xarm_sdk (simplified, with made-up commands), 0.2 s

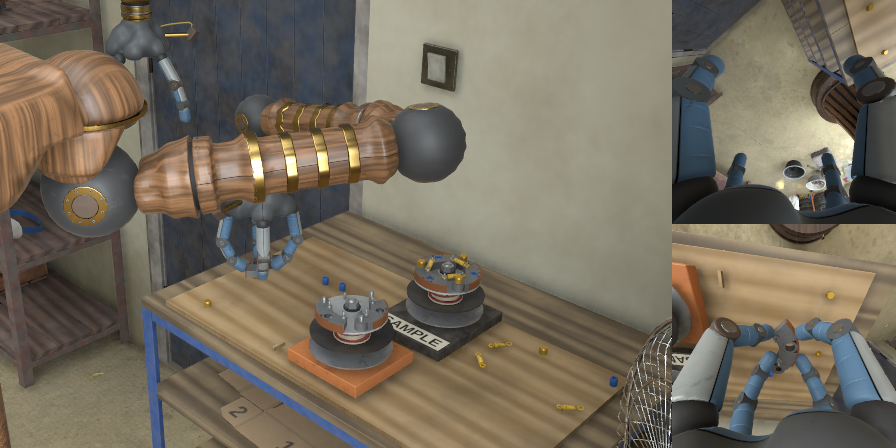R 531 -197 113, 1 1 -100, 78 62 1, 50, tips 0 -33 179, 33 1 178, 1 36 179, -28 -1 177. L 664 187 312, 0 0 -100, 0 -100 0, 195, tips 0 110 179, 110 0 179, 0 -110 179, -110 0 179. Camera -689 -1043 900, 79 44 -43, 50 -87 2
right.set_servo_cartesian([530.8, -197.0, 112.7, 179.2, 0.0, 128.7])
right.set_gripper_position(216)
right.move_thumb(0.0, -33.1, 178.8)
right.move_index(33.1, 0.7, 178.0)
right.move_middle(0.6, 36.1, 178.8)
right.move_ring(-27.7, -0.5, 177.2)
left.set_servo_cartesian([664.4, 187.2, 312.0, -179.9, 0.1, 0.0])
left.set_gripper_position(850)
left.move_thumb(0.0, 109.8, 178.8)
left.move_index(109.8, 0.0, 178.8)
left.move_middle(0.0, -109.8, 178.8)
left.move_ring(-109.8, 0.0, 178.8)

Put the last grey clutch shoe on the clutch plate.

right.set_servo_cartesian([524.0, -236.1, 130.8, 179.7, -0.2, 119.6])
right.set_gripper_position(151)
right.move_thumb(0.0, -25.1, 175.6)
right.move_index(23.1, -1.3, 174.0)
right.move_middle(2.1, 23.0, 173.8)
right.move_ring(-26.7, 2.5, 176.2)
left.set_servo_cartesian([664.5, 187.4, 312.3, -179.9, 0.1, 0.0])
